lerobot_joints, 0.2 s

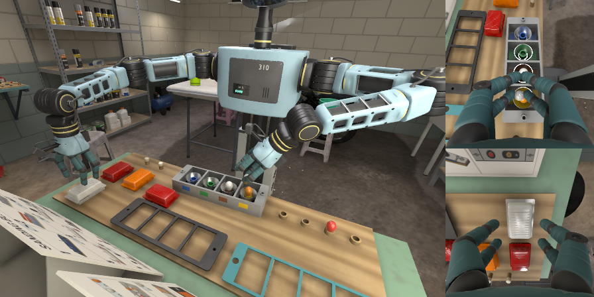R joints 84 45 -90 59 -92 84 -77, 585 -366 84, 0 0 -100, 1 -100 0, 63, tips 19 -40 131, 19 40 131, -19 40 131, -19 -40 131. L joints 98 62 -112 126 -75 43 -124, 388 80 123, 3 -61 -80, -100 -6 0, 0, tips 19 9 128, 19 -5 127, -19 -15 130, -19 13 130. Torso joints 726. Base. Camera 878 236 464, -81 -37 -47, -43 90 4
{"right_j1.pos": 83.6, "right_j2.pos": 45.1, "right_j3.pos": -90.1, "right_j4.pos": 58.9, "right_j5.pos": -91.6, "right_j6.pos": 83.5, "right_j7.pos": -76.9, "right_grip.pos": 56, "right_thumb_x.pos": 18.6, "right_thumb_y.pos": -39.7, "right_thumb_z.pos": 130.9, "right_index_x.pos": 18.6, "right_index_y.pos": 39.6, "right_index_z.pos": 131.2, "right_middle_x.pos": -18.6, "right_middle_y.pos": 39.7, "right_middle_z.pos": 130.9, "right_ring_x.pos": -18.6, "right_ring_y.pos": -39.9, "right_ring_z.pos": 131.0, "left_j1.pos": 98.0, "left_j2.pos": 61.9, "left_j3.pos": -111.6, "left_j4.pos": 125.7, "left_j5.pos": -75.0, "left_j6.pos": 42.8, "left_j7.pos": -123.8, "left_grip.pos": 0, "left_thumb_x.pos": 18.6, "left_thumb_y.pos": 9.0, "left_thumb_z.pos": 128.1, "left_index_x.pos": 18.6, "left_index_y.pos": -5.1, "left_index_z.pos": 127.1, "left_middle_x.pos": -18.6, "left_middle_y.pos": -14.7, "left_middle_z.pos": 130.4, "left_ring_x.pos": -18.6, "left_ring_y.pos": 13.2, "left_ring_z.pos": 130.4, "t1.pos": 726.1, "forward.pos": 0.0, "left.pos": 0.0, "turn_left.pos": 0.0}

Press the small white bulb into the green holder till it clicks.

{"right_j1.pos": 83.4, "right_j2.pos": 45.1, "right_j3.pos": -90.1, "right_j4.pos": 58.7, "right_j5.pos": -91.5, "right_j6.pos": 83.3, "right_j7.pos": -77.0, "right_grip.pos": 57, "right_thumb_x.pos": 18.6, "right_thumb_y.pos": -39.9, "right_thumb_z.pos": 130.9, "right_index_x.pos": 18.6, "right_index_y.pos": 39.9, "right_index_z.pos": 131.2, "right_middle_x.pos": -18.6, "right_middle_y.pos": 40.1, "right_middle_z.pos": 131.0, "right_ring_x.pos": -18.6, "right_ring_y.pos": -40.4, "right_ring_z.pos": 131.0, "left_j1.pos": 98.4, "left_j2.pos": 48.6, "left_j3.pos": -112.5, "left_j4.pos": 123.6, "left_j5.pos": -82.2, "left_j6.pos": 36.8, "left_j7.pos": -109.4, "left_grip.pos": 0, "left_thumb_x.pos": 18.6, "left_thumb_y.pos": 8.9, "left_thumb_z.pos": 128.3, "left_index_x.pos": 18.6, "left_index_y.pos": -3.6, "left_index_z.pos": 126.1, "left_middle_x.pos": -18.6, "left_middle_y.pos": -2.9, "left_middle_z.pos": 126.0, "left_ring_x.pos": -18.6, "left_ring_y.pos": 2.1, "left_ring_z.pos": 125.5, "t1.pos": 728.4, "forward.pos": -0.1, "left.pos": 0.0, "turn_left.pos": 0.0}
